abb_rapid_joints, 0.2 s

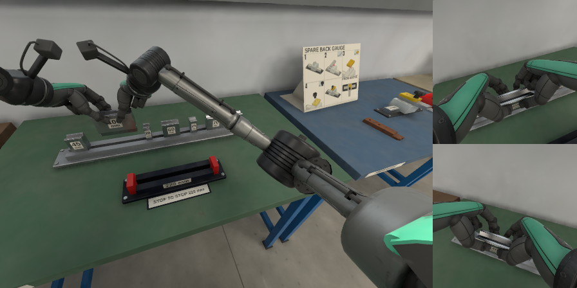R joints 72 11 -50 83 40 -72 63, 625 84 166, 1 50 -86, 100 -1 1, 13, tips 15 27 124, 15 66 125, 7 45 63, -10 43 56, -22 42 51. L joints 80 48 -61 94 71 -59 53, 625 120 168, 1 -50 -87, -100 0 -1, 24, tips 15 -27 124, 23 -66 126, 6 -66 125, -10 -42 57, -22 -41 52. Torso joints 228. Base. Camera 148 -28 444, 69 -27 -68, -33 -94 5
T_ROB_R: MoveAbsJ [71.9,11.4,-50.2,83.3,40.4,-72.5,63.4], vmax, fine, tool0;
T_ROB_R: g_MoveTo 13.1;
T_ROB_R: Set_thumb [14.7,27.3,124.3];
T_ROB_R: Set_index [14.8,65.7,125.3];
T_ROB_R: Set_middle [6.6,45.0,62.9];
T_ROB_R: Set_ring [-10.1,42.6,55.8];
T_ROB_R: Set_little [-21.7,41.7,50.8];
T_ROB_L: MoveAbsJ [79.6,47.6,-61.1,94.1,70.9,-59.3,52.9], vmax, fine, tool0;
T_ROB_L: g_MoveTo 24.0;
T_ROB_L: Set_thumb [14.9,-27.4,124.1];
T_ROB_L: Set_index [23.1,-66.3,125.5];
T_ROB_L: Set_middle [5.6,-66.5,125.2];
T_ROB_L: Set_ring [-10.0,-41.5,56.8];
T_ROB_L: Set_little [-21.5,-40.9,51.5];
Set_torso [228.1];
Set_base [0.0,0.0,0.0];

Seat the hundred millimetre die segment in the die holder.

T_ROB_R: MoveAbsJ [66.7,20.0,-48.7,99.9,41.4,-77.9,67.8], vmax, fine, tool0;
T_ROB_R: g_MoveTo 0.3;
T_ROB_R: Set_thumb [19.1,58.2,112.8];
T_ROB_R: Set_index [20.5,36.2,113.0];
T_ROB_R: Set_middle [6.6,44.9,63.1];
T_ROB_R: Set_ring [-10.2,42.9,55.5];
T_ROB_R: Set_little [-21.3,41.7,50.8];
T_ROB_L: MoveAbsJ [78.5,50.9,-61.9,107.1,66.4,-61.4,63.9], vmax, fine, tool0;
T_ROB_L: g_MoveTo 9.5;
T_ROB_L: Set_thumb [18.5,-57.3,112.6];
T_ROB_L: Set_index [21.5,-50.4,120.4];
T_ROB_L: Set_middle [5.2,-51.6,119.0];
T_ROB_L: Set_ring [-10.6,-42.0,56.4];
T_ROB_L: Set_little [-20.9,-40.4,51.7];
